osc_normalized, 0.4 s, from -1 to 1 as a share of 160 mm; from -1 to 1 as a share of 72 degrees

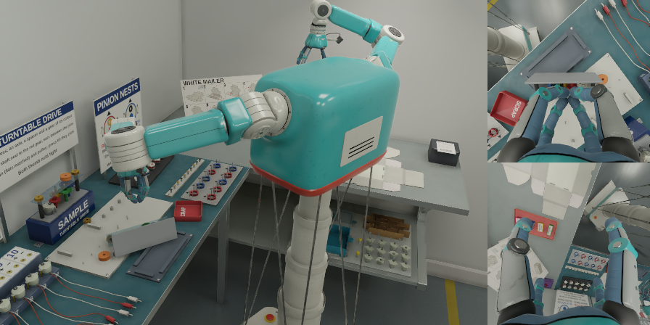R 341 -375 443, 1 1 -100, 0 100 1, 126, tips 0 -73 123, 72 0 123, 0 72 123, -72 0 123. L 333 447 172, -31 8 -95, -49 84 23, 8, tips 0 11 120, 8 0 121, 0 -10 121, -7 0 122. Base. Camera -705 1066 925, 62 -64 -46, -70 -71 5

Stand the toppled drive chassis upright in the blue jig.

[0.000, 0.000, 0.000, 0.000, 0.000, 0.000, -1.00, 0.000, 0.000, 0.000, 0.000, 0.000, 0.000, 0.000, 0.000, 0.000, 0.000, 0.000, 0.000, 0.009, -0.006, -0.202, 0.000, 0.001, 0.006, 0.46, 0.000, 0.049, 0.013, 0.070, 0.000, 0.004, 0.000, -0.064, 0.012, -0.082, 0.000, 0.003, 0.000, 0.000, 0.000]
